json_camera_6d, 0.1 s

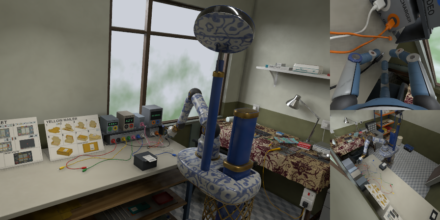R 12 224 2170, -45 42 79, 61 -50 62, 26, tips 0 -21 147, 17 10 147, -18 10 147. Base. Camera 818, 9 -96 -26
{"arm": {"position": [0.012, 0.224, 2.170], "rotation": [-0.647, -0.761, 0.032, 0.613, -0.495, 0.615], "gripper": 0.026, "thumb": [0.000, -0.021, 0.147], "index": [0.017, 0.010, 0.147], "middle": [-0.018, 0.010, 0.147]}, "base": [0.000, 0.000, 0.000]}

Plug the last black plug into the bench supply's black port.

{"arm": {"position": [0.013, 0.220, 2.170], "rotation": [-0.709, -0.691, 0.139, 0.579, -0.459, 0.674], "gripper": 0.025, "thumb": [0.000, -0.021, 0.147], "index": [0.017, 0.010, 0.147], "middle": [-0.018, 0.010, 0.147]}, "base": [0.000, 0.000, 0.000]}
